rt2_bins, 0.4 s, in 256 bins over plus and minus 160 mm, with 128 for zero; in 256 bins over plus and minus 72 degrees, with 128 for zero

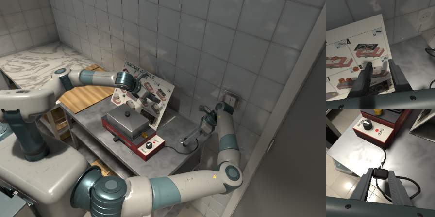R 622 -304 92, -28 51 -82, 96 17 -22, 39. L 718 -58 206, 62 -34 -71, -48 -88 0, 41. Base. Camera -170 -507 981, 70 31 -65, 45 -89 5

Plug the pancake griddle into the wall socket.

0 122 122 142 128 145 104 254 128 128 128 128 128 128 174 128 128 128
